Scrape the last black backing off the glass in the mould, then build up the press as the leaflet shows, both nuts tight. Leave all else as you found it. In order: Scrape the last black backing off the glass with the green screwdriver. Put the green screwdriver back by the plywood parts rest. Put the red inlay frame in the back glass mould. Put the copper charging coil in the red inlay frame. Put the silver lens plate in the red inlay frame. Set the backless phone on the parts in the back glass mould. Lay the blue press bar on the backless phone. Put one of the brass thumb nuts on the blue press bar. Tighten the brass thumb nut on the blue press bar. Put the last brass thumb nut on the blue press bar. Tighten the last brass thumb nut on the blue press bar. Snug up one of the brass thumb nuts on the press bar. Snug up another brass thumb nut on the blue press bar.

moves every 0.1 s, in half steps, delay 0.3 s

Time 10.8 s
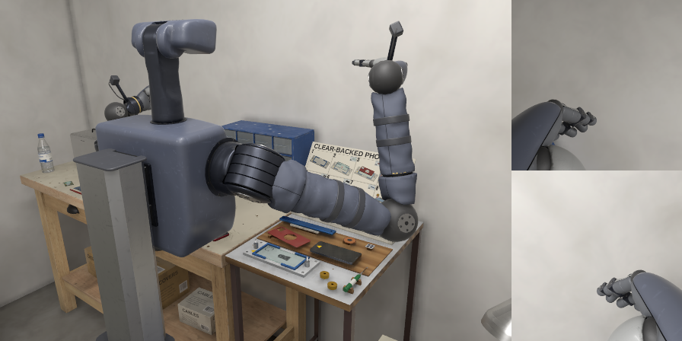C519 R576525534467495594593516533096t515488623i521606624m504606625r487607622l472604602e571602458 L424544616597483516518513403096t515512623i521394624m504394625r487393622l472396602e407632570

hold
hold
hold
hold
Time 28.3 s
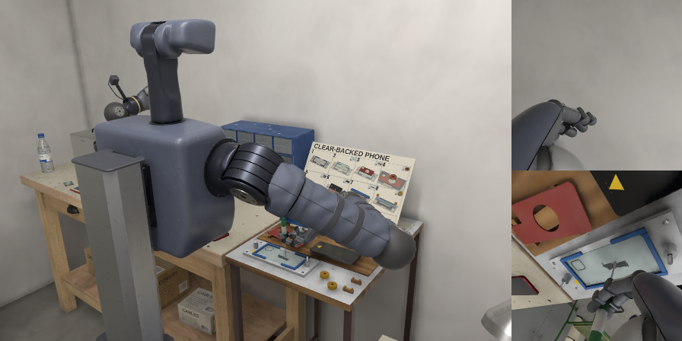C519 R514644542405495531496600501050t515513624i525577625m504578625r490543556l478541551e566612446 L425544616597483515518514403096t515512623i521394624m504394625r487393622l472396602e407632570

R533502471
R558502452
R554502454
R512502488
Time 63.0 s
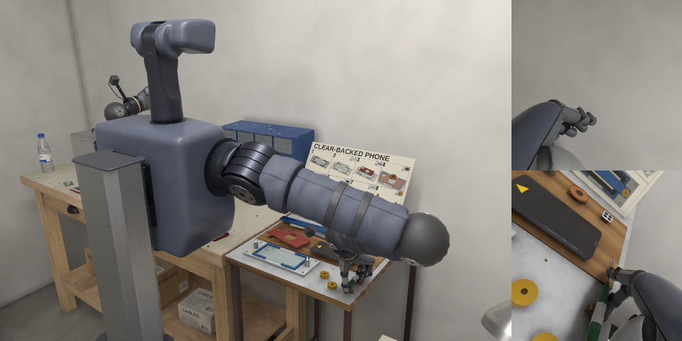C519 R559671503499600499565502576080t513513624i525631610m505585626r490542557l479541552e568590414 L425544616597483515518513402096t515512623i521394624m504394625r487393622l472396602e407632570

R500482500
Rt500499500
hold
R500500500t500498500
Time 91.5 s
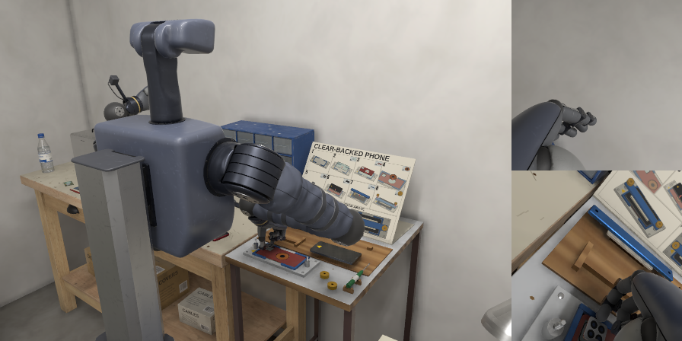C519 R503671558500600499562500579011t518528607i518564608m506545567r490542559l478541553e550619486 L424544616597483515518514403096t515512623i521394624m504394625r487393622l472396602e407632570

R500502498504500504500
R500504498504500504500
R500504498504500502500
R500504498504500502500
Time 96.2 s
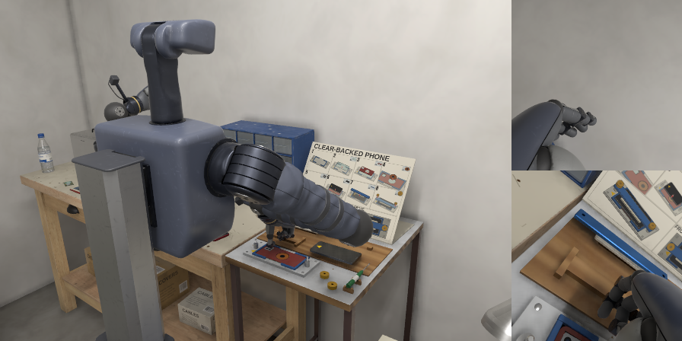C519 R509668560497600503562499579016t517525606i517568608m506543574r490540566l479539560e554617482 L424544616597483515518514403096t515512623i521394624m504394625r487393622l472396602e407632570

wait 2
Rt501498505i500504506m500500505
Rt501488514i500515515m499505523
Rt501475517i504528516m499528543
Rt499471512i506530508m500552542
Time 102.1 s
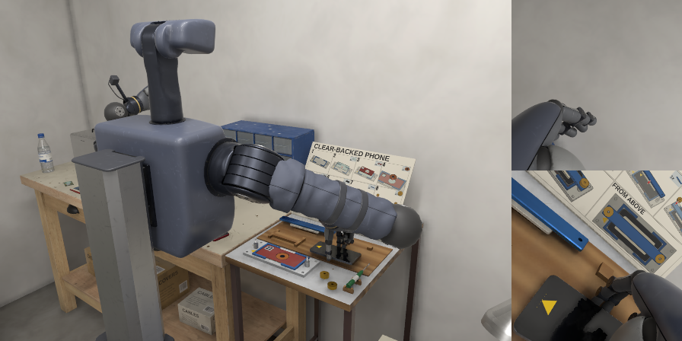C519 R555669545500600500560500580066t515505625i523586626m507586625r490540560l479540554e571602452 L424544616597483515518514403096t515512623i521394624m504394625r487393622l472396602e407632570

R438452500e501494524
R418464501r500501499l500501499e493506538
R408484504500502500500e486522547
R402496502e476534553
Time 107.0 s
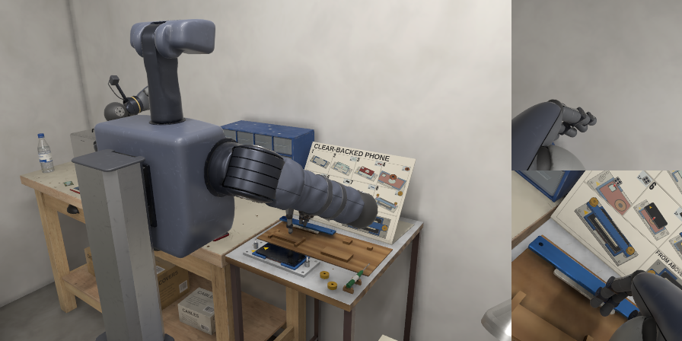C519 R530660579499600499562501579060t515509625i524585626m506582625r490540566l479539559e556606489 L424544616597483515518514403096t515512623i521394624m504394625r487393622l472396602e407632570

R521518537t500501500i500499500m500499500r500501500l500501500
R511514516t500498500m500503500r500499501l500500501
Rt500495500r500499501
Rm500502500
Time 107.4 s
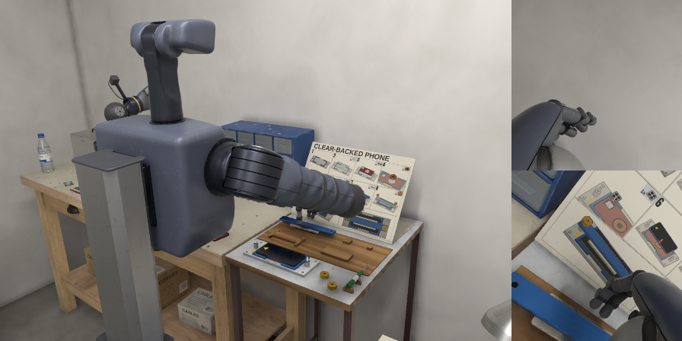C519 R537662592499600499562501579050t515516624i524581625m506579625r490541565l479539558e551605497 L424544616597483515518513402096t515512623i521394624m504394625r487393622l472396602e407632570

hold
R500504500
R500514500500500498500
R498526500
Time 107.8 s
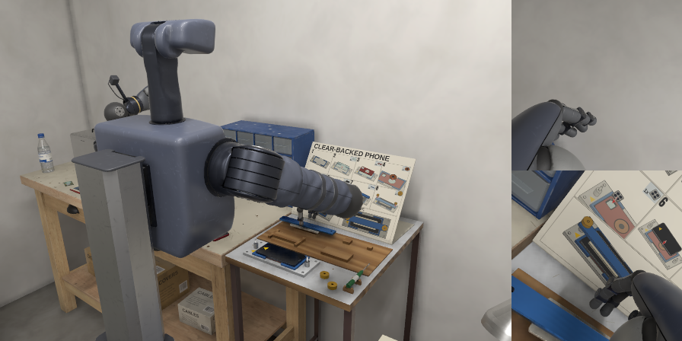C519 R538663593500600500562500579057t515511624i524583626m506583625r490540566l479539560e551605497 L424544616597483515518514403096t515512623i521394624m504394625r487393622l472396602e407632570

R498530500
R500526498
R500514498
R500504500
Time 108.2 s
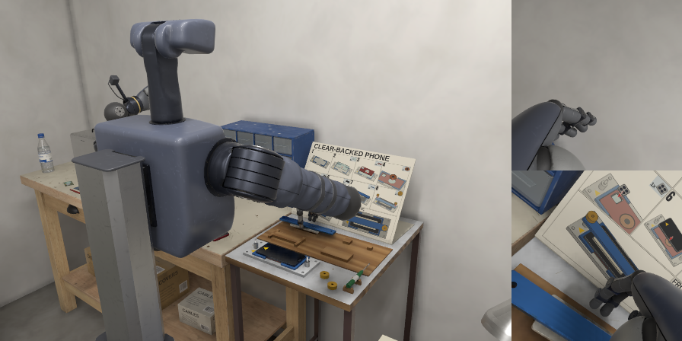C519 R537668593500600500562500579057t515511624i524583626m506583625r490540566l479539560e549608498 L424544616597483515518514403096t515512623i521394624m504394625r487393622l472396602e407632570

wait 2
Rt500505500i500496500m500496500
Rm500495500
Rt500505500i500496500m500495500
Rt500504500i500495500m500495500
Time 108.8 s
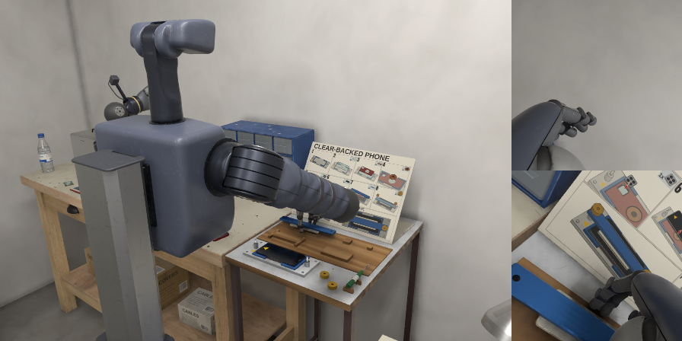C519 R538670593500600500562500579057t515511624i524583626m506583625r490540566l479539560e549608497 L424544616597483515518514403096t515512623i521394624m504394625r487393622l472396602e407632570

Rt500504500i500495500m500495500
Rt500504500i500494500m500495500
Rt500504500i500494500m501500500
Rt500503499i500498499m500499499
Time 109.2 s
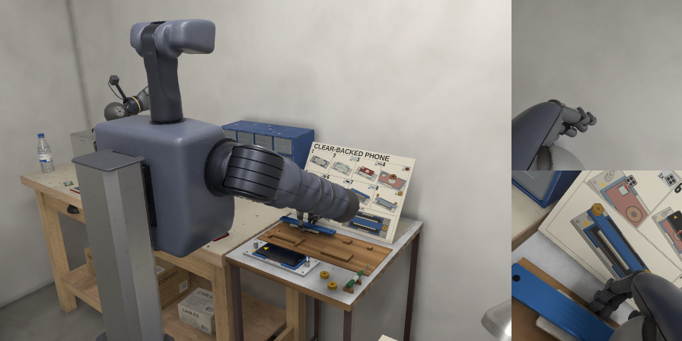C519 R538670593500600500562500579044t515517624i524577626m506576625r490540566l479539560e549608497 L424544616597483515518514403096t515512623i521394624m504394625r487393622l472396602e407632570

Rt501511498i499495499m500495499r500501498l500500498
Rt501518496i499491498m499491498r500500497
Rt501520496i499490498m500491498r500500497l501500497
Rt501521496i499489498m500490498r500500497
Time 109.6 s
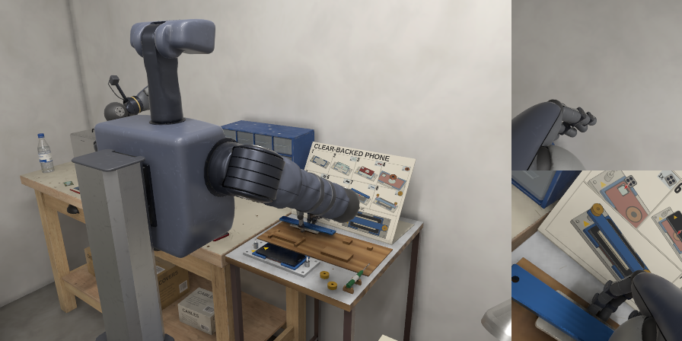C519 R538670593500600500562500579041t515518624i524574626m507574625r490540566l479539560e549608497 L424544616597483515518514403096t515512623i521394624m504394625r487393622l472396602e407632570

Rr500500497l501501498
Rm499490497r500500497l501501498
Rr500500497l500500498
R498496498t502521495l500500498
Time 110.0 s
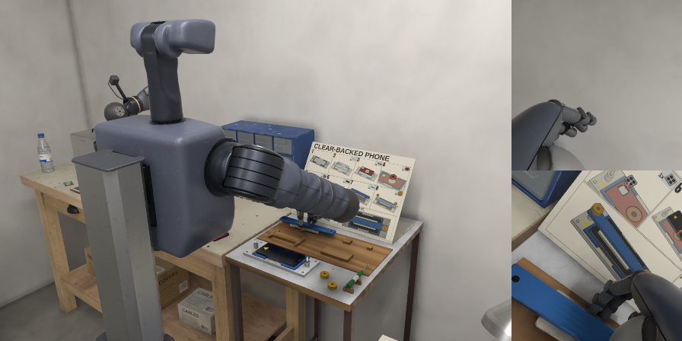C519 R538670593501600500562500579039t515519624i524573625m507573625r490540562l479539556e549608497 L424544616597483515518514402096t515512623i521394624m504394625r487393622l472396602e407632570

R494476488r500501497l500500498
R485454473e525484483
R472450447l500501498e535484471
R459460424e534496459
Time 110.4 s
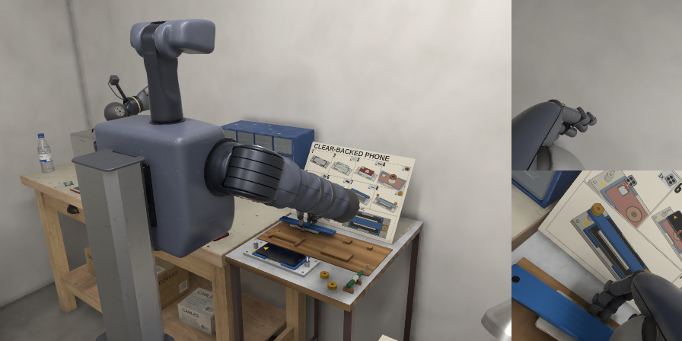C519 R537669592500600500562500579039t515519624i524573626m506573625r490540559l479540553e550608497 L424544616597483515518513402096t515512623i521394624m504394625r487393622l472396602e407632570

R451476412r499501499e528508453
R448492408e520514453
R448500406e516516455
R446502404r500502499l500501500e512516457
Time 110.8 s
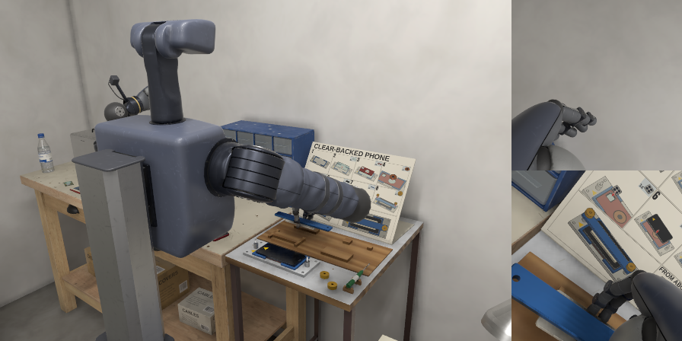C519 R530659580501600501562499579039t515519624i524573626m506573625r490541557l479541551e557607488 L424544616597483515518514402096t515512623i521394624m504394625r487393622l472396602e407632570

R446504406e507518462
R451506412e503520466
R461510429
R474516453
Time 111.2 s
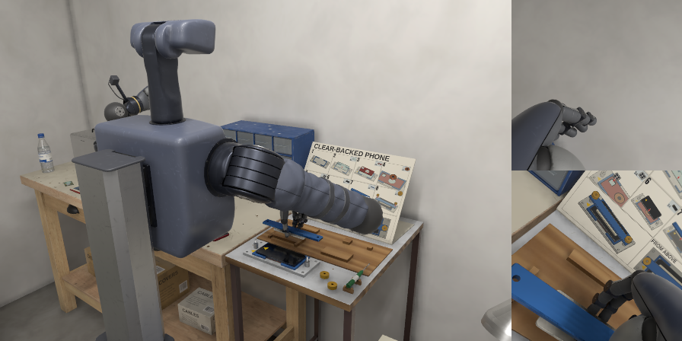C519 R519659559501600501562499579039t515519624i524573626m506573625r490543556l478542551e560611479 L424544616597483515518514402096t515512623i521394624m504394625r487393622l472396602e408632570

R487512478
R496504494
hold
hold
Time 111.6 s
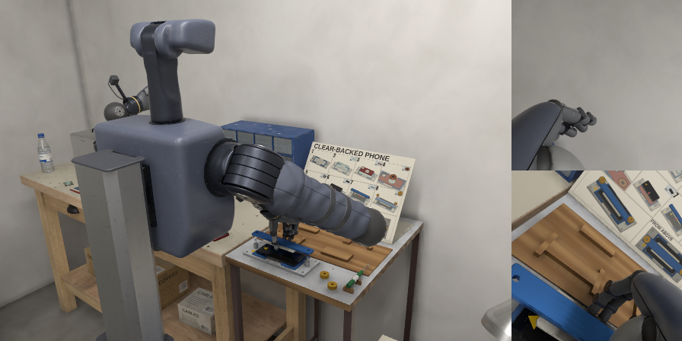C519 R512662545501600500562499579039t515519624i524573626m506573625r490543556l478542551e559614474 L424544616597483515518514402096t515512623i521394624m504394625r487393622l472396602e407632570

R498502500500500498500
R498504500502500496500
R498506500
R500506500502500498500
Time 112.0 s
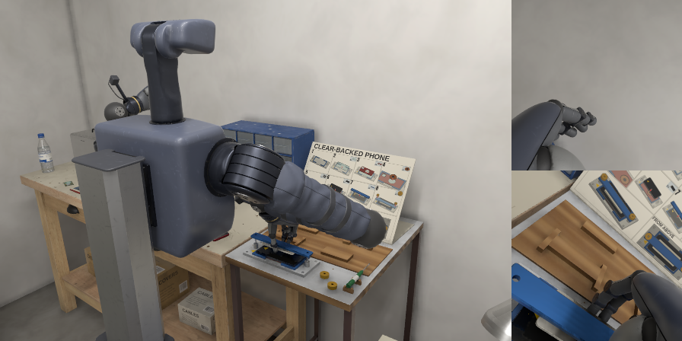C519 R512662545501600500562499579039t515519624i524573626m506573625r490543556l478542551e559615474 L424544616597483515518514403096t515512623i521394624m504394625r487393622l472396602e407632570

R500502500502500498500
hold
hold
R500500498
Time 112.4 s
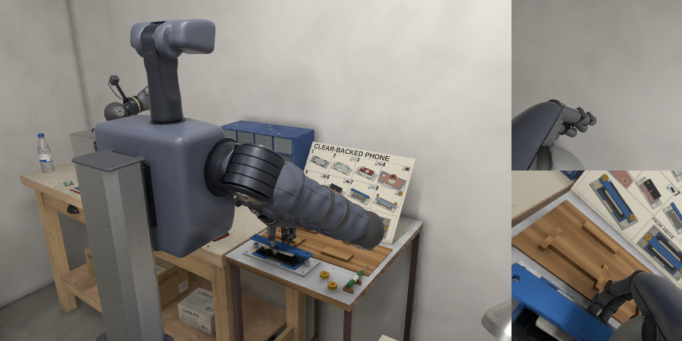C519 R511664545503600502562497579039t515519624i524573626m506573625r490543556l478542551e558615474 L424544616597483515518514403096t515512623i521394624m504394625r487393622l472396602e407632570

R500504498
R500508498
R500510500
R500510500
R500510500
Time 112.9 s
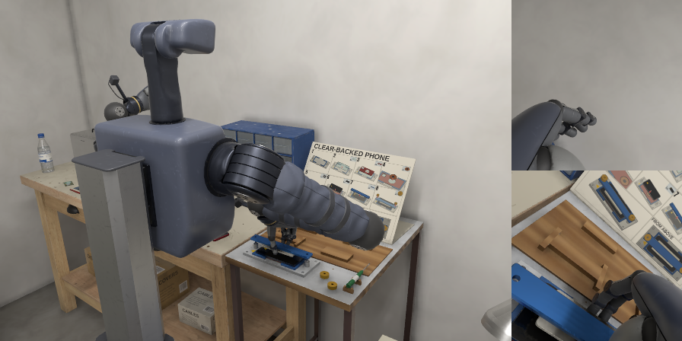C519 R511664545503600502562497579039t515519624i524573626m506573625r490543556l478542551e558616474 L424544616597483515518514403096t515512623i521394624m504394625r487393622l472396602e407632570

R500506500
R500502498500500498500
hold
hold
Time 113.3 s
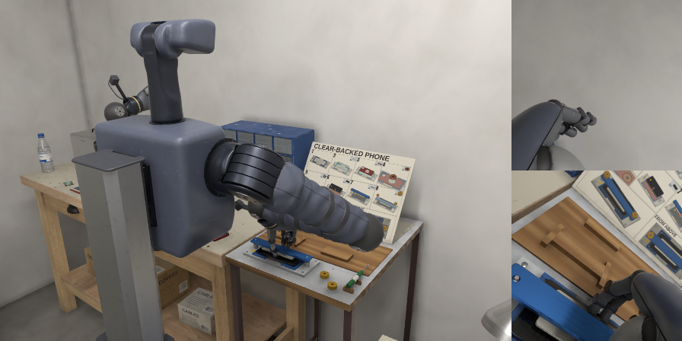C519 R511666545503600502562497579039t515519624i524573626m506573625r490543556l478542551e558616474 L424544616597483515518514403096t515512623i521394624m504394625r487393622l472396602e407632570

R500500500
Rt501520496m500490497
hold
hold
R500498500
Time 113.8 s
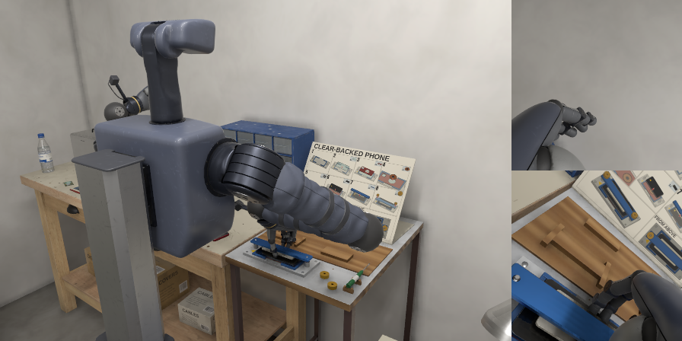C519 R511666545504600502562496579039t515519624i524573626m506573625r490543556l478542551e558617474 L424544616597483515518514402096t515512623i521394624m504394625r487393622l472396602e407632570

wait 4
R500500500t500511498i499494499m500495499
Rt500499500i500499500m500499500
Rt500499500i500502500m500501500
Rt500498500i500503500m500503500
Rt500497500i500504500m500504500
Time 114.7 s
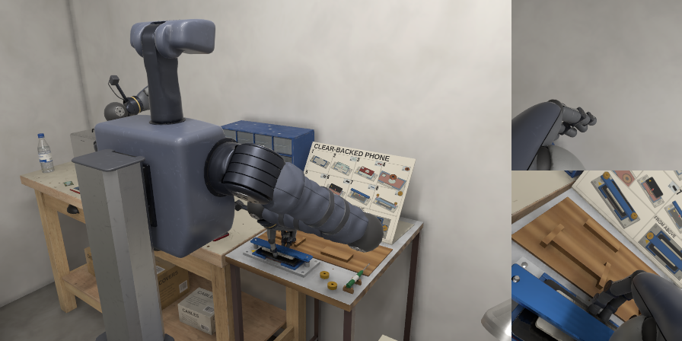C519 R511666545504600502562496579040t515518624i524573626m506573626r490543556l478542551e558617474 L424544616597483515518514403096t515512623i521394624m504394625r487393622l472396602e407632570

Rt500494500i500506500m500506500r500499502l500499501
Rt500496500r500496504l500500503
Rt500499500r500499505l500499504
Rr500499503l501497504
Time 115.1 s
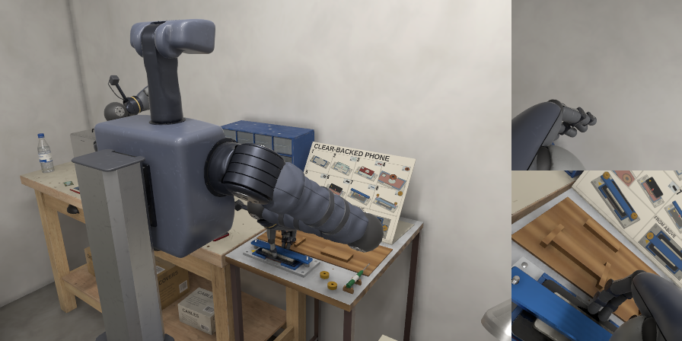C519 R511666545504600502562496579049t515514624i524578626m506578626r490543556l478542551e558617474 L424544616597483515518514403096t515512623i521394624m504394625r487393622l472396602e407632570

Rr500501504l501498504
R500492498r500500504l501499504
R500476498l500500502
R500468500r500500502l500500502
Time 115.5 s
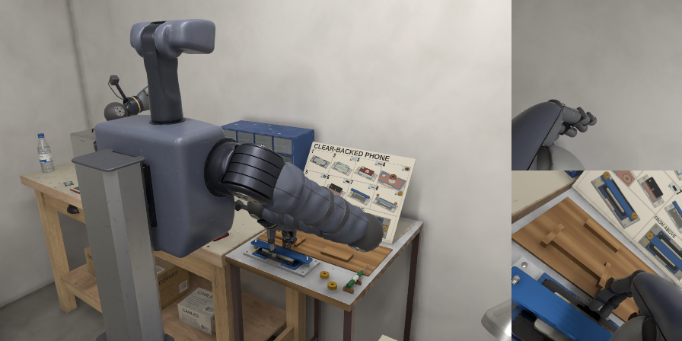C519 R511666545504600502562496579052t515513624i524581626m506580626r490541561l478539556e558617474 L424544616597483515518514403096t515512623i521394624m504394625r487393622l472396602e407632570

R500468500
R500474500r500499501
Rr500499501
hold
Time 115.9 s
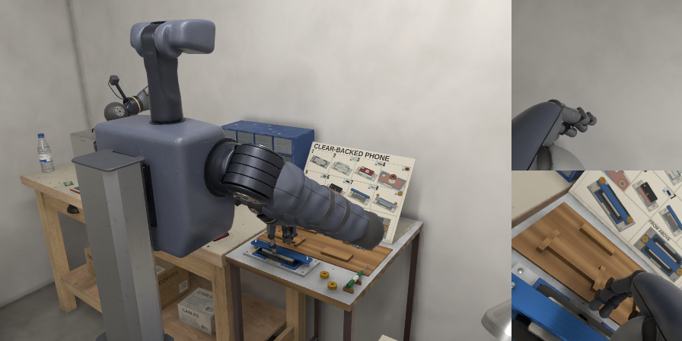C519 R511660545504600502562496579052t515513624i524581626m506580626r490541565l478539560e559615475 L424544616597483515518514403096t515512623i521394624m504394625r487393622l472396602e407632570

hold
R514500487500492502500t500505500i500495500m500495500
R531500473500484502500
R546500458500476502500t500505500i500495500m500495500e547460424
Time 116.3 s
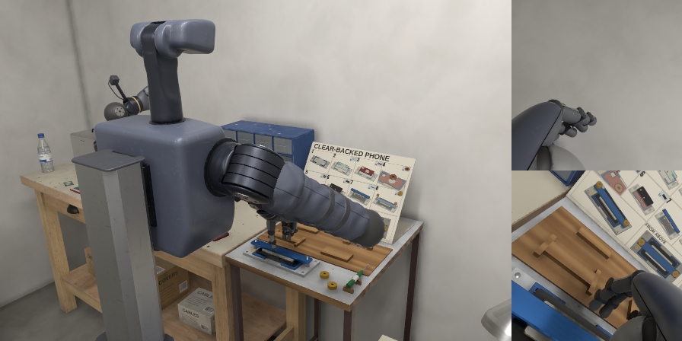C519 R511659545504600502562496579052t515513624i524581626m506580626r490540566l478539560e559615475 L424544616597483515518514402096t515512623i521394624m504394625r487393622l472396602e407632570

R556502448498472502500e550446406
R560500444498470502500t501509499i500495499m500495499r500500499l501500498e544440394
R560500444498468502500t500502500i500498500m500498500r500500501l501500500
R560500444498468502500t500499500i500501500m500501500
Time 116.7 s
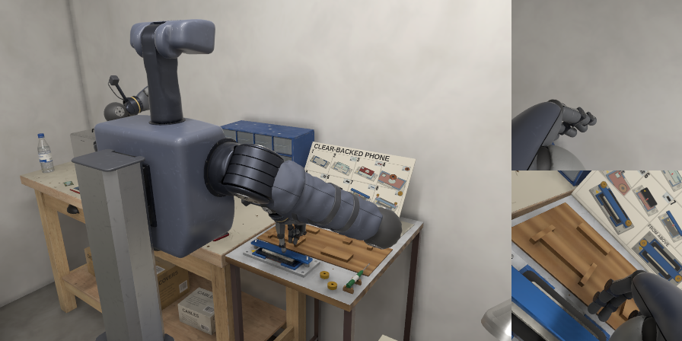C519 R521659537502600502548497588041t515519624i524575626m506575626r490540566l478539560e568607459 L424544616597483515518514402096t515512623i521394624m504394625r487393622l472396602e407632570

R558502444498470502500i500501500m500502500r500500501l500500501
R556514446498472502500i500501500
R552526452500476502500
R535534469500486502500
